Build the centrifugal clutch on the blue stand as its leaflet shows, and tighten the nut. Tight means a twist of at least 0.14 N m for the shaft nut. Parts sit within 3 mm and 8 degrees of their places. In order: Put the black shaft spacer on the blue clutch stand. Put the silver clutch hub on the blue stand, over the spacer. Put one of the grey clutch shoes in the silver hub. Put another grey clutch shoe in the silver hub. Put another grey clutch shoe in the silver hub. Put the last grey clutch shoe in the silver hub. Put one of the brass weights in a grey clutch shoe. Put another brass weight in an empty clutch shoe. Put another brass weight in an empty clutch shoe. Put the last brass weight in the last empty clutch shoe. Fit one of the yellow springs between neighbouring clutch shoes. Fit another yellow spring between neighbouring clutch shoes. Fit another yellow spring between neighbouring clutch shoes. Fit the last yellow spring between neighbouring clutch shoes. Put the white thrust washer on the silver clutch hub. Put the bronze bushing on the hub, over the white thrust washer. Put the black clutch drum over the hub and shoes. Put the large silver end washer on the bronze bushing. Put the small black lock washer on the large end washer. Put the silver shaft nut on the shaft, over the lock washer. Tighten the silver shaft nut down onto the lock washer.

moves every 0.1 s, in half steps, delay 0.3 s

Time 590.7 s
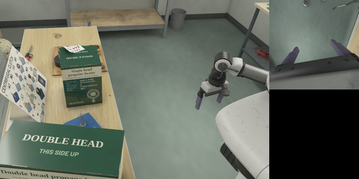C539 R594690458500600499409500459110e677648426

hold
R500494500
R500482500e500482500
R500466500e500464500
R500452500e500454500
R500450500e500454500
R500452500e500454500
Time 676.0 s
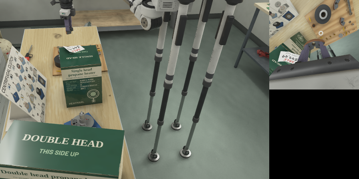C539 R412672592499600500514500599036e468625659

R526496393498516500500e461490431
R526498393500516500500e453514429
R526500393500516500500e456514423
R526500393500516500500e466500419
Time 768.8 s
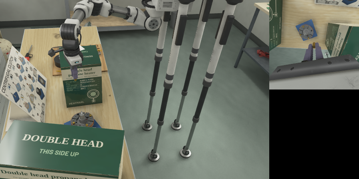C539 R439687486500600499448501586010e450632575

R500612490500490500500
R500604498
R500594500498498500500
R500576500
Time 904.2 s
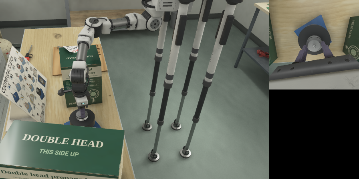C539 R446725473499600499462500593048e452652562

R498402516500504500500
R495398530
R493400544500504500500
R493404554
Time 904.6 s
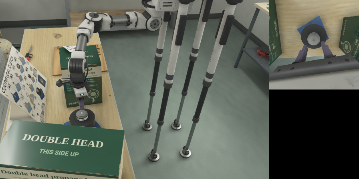C539 R446708474499600499464501593048e452643564

R493408560502504498500
R491414566502504498500
R491422574500504500500
R488444590500504500500
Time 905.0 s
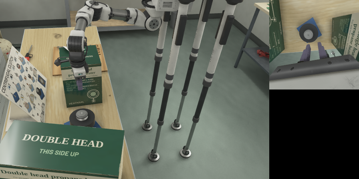C539 R444687485499600499466501594026e450631575

R486466602
R484486608502504498500
R484496608
R486500610500504500500
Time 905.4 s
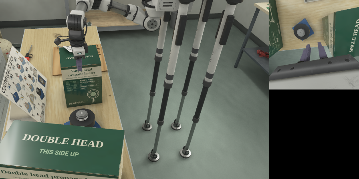C539 R442674504499600499469501595026e448624594

R486500610
R486500610500504498500e514510604
R486502610
R484502610502504500500
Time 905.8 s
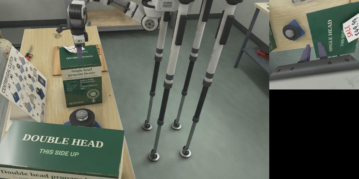C539 R439674527499600499471501596026e450622617

R486500610502504500500
R486500610
R486500612500504498500
R486500612
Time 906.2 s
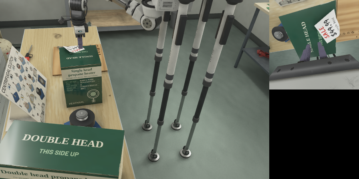C539 R436674551499600499474500597026e456624639

R486500610500504500500
R486502610502504500500
R486506610502504500500e555524567
R486518606502504500500
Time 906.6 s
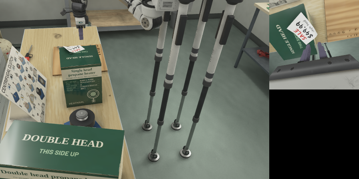C539 R433674575499600499476501597026e467627658

R488530604500504500500
R488544600500504498500
R488554596502504500500
R488560592502504500500
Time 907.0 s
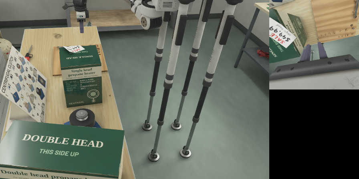C539 R430677598499600499479501598026e479633673

R490562590
R488564590500504500500
R488564590500504500500
R490564590502504500500
